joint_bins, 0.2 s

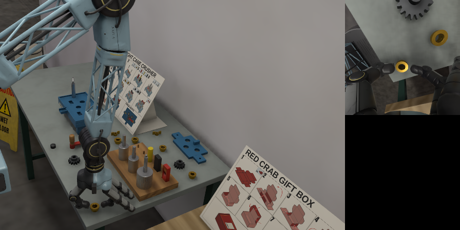R joints 3 51 1 139 4 -10 18, 439 -13 18, 0 0 -100, 91 -42 0, 36, tips 0 -30 157, 30 125 156, 0 29 160, -30 125 157. Torso joints 596. Base. Camera 86 -879 973, 51 69 -52, 83 -54 10

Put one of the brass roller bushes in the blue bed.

128 128 128 128 128 128 128 54 128 128 129 128 127 128 128 128 129 128 128 127 128 128 128 128
